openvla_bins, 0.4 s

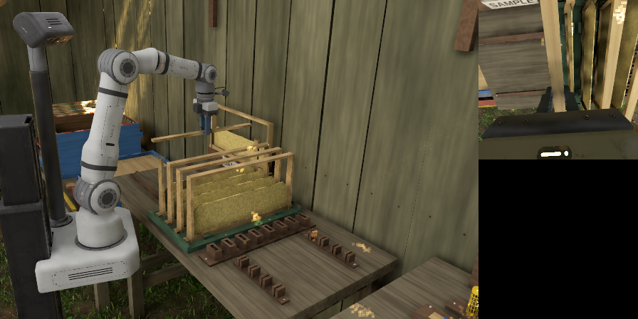R -133 -112 1590, -3 93 36, 59 31 -75, 22. Base. Camera 748, 3 -94 -34

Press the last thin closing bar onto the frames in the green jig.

150 153 108 133 130 122 0 128 128 128
